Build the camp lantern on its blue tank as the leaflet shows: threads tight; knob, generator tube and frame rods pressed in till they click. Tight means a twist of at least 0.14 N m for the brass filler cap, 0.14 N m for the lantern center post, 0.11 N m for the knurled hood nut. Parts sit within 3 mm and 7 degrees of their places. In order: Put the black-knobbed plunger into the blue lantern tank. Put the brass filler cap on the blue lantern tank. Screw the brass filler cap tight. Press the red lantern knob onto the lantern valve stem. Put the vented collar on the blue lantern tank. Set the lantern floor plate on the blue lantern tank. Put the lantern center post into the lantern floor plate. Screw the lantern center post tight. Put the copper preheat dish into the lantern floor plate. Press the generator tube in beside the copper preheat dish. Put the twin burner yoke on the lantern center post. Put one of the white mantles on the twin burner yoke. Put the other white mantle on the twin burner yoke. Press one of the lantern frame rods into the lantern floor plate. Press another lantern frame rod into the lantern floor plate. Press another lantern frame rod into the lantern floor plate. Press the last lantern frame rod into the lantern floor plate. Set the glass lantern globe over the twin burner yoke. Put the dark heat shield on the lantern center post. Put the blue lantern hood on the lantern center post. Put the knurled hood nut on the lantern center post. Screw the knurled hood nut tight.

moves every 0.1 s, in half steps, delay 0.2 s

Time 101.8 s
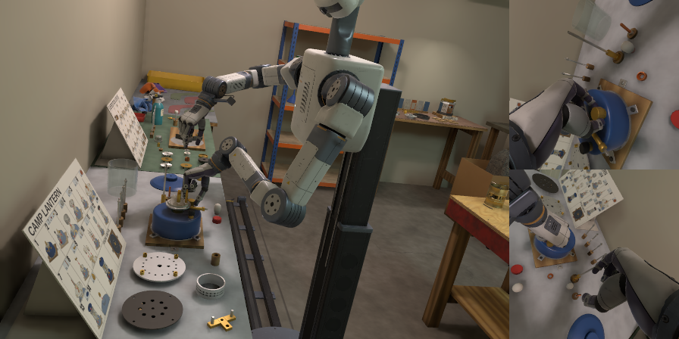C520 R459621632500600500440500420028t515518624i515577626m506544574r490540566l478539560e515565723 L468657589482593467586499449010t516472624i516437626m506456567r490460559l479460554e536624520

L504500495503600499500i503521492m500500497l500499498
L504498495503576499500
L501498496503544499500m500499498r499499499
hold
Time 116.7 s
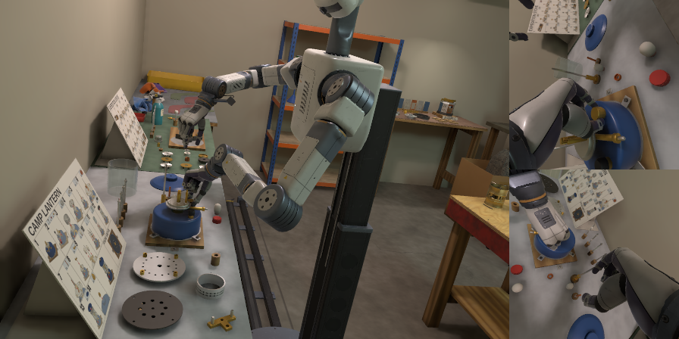C520 R459621632500600500440500420028t515518624i515577626m506544574r490540566l478539560e515565723 L469658589466593484539498408010t516472624i516437626m507457565r490459557l479460552e528611498

Lm500499499r499499499l500499499
hold
Lt500485496i502516495r500499499
L501500498500498500500t500495499i501506499r501500500
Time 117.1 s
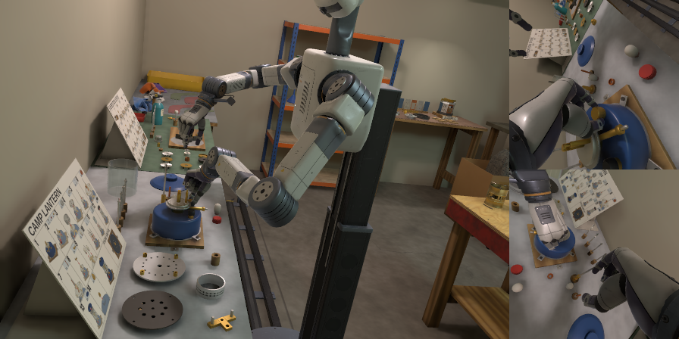C520 R459621632500600500440500420028t515518624i515577626m506544574r490540566l478539560e515565723 L469658589465593489527499404011t516472624i516437626m507455563r490458556l478458551e526609496

L500500500500490500500t500501500i500499500m500501501r501501501l500501501
L499500502500468500500t500503500i500497500r500501501
L499500504498444499500t500505500i500496500e530544548
L498500506498418499500t500505500i500495499m500502503r500501504l500500501
L494500506500398500500t500502500i500496499m500500506r500501504l501503503
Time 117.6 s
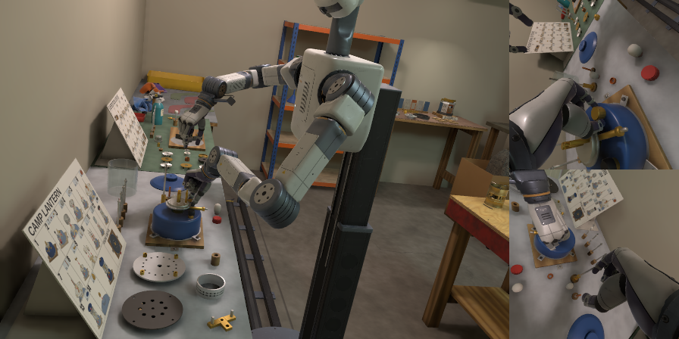C520 R459621632500600500440500420028t515518624i515577626m506544574r490540566l478539560e515565723 L469658589467593484541499409014t515474624i515433626m507456564r491459557l478459552e530614501

L494500506499386502500i500498499m500500506r500501507l501502505
L492498504497386501500t500499500m500500506l501501503e519538637
L494498504497402501500i500501500m499500505r499499503l500500502
L495498503497424501500r500500502l500500502
